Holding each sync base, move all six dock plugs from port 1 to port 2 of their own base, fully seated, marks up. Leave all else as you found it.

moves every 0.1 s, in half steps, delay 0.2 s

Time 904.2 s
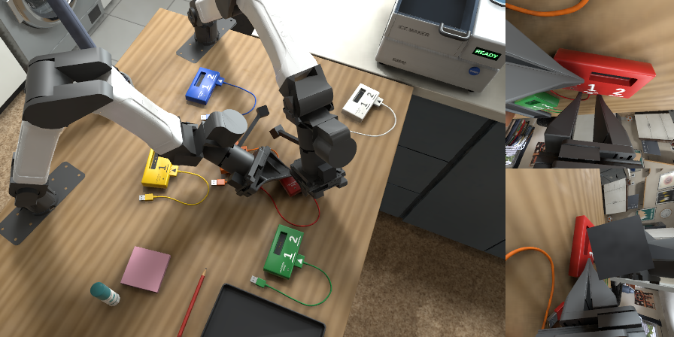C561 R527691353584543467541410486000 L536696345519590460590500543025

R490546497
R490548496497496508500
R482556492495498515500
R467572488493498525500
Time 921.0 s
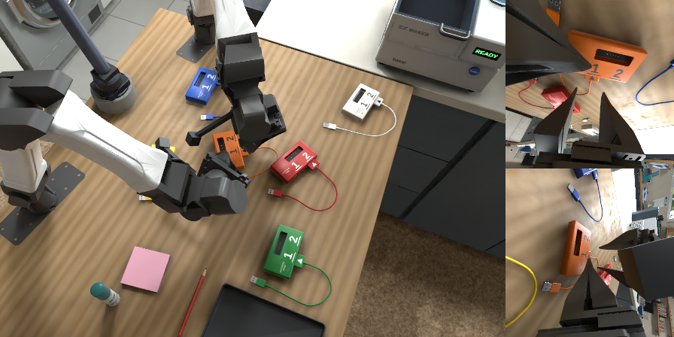C561 R490686365544550574536414537000 L502689372530595509478498597042

R491548521506498508500 L485570506506498504500
R490538513504500509500 L488554507506498504460
R494530502499502507500 L491536504503498503460
R496528495494504507500 L493524499503498501463
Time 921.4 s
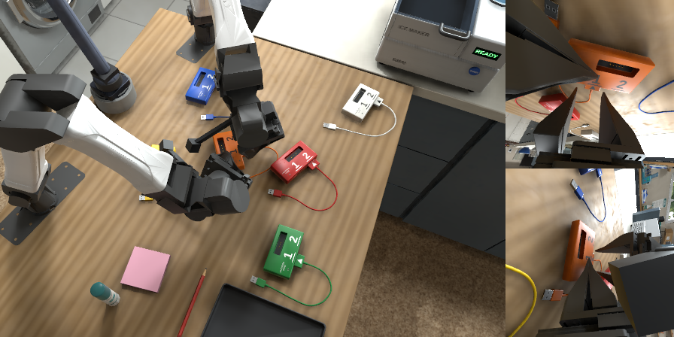C561 R491691367543550575535414537000 L501695372530595509477498597042

R497534488488506507500
R498540484484508509500
R496538484
R495536487
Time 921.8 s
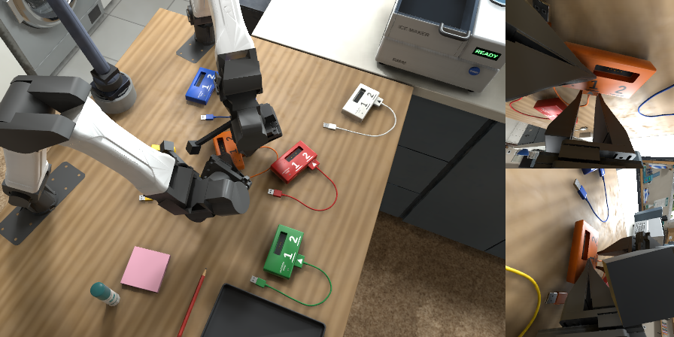C561 R491692367543551575536414537000 L501697372530595510477497597025

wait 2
R447604472469508534500 L539504510504494483500
R400666457451510561500 L586488519508490467500
R358696454444508579500 L627476536514486449500
R334706453442506591500 L646470546516484439500
R370684458449508575500 L589482528508492467500
R422648463457512552500 L500498500497504508500
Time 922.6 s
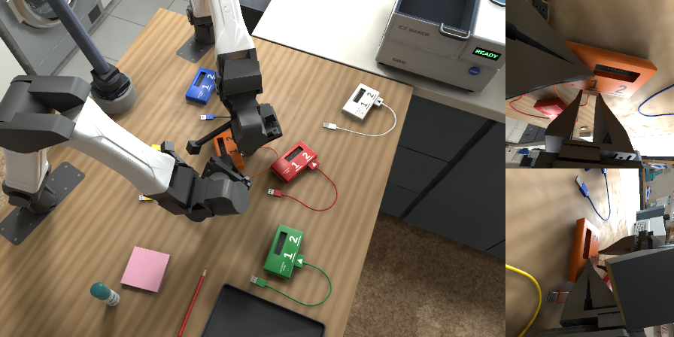C561 R490694367543553573538416539000 L503696373532594511476497597025

R463594472472510531500 L434506475489514531500
R491548482485506515500 L421508470488516533500
R491542484487506512500
R490542487
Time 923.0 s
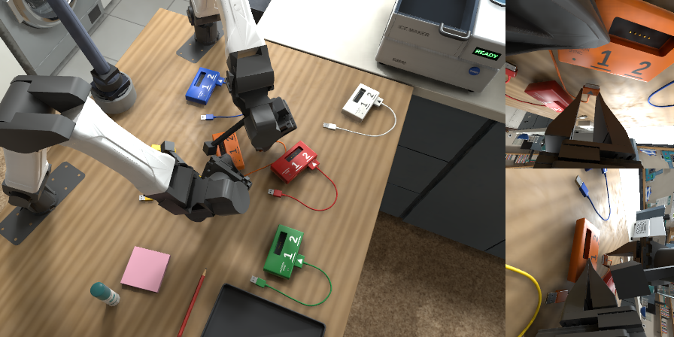C561 R490694367543553573538416539000 L510696375538592514474496596025

hold
hold
hold
R501506491491504504500 L493492505497504497500
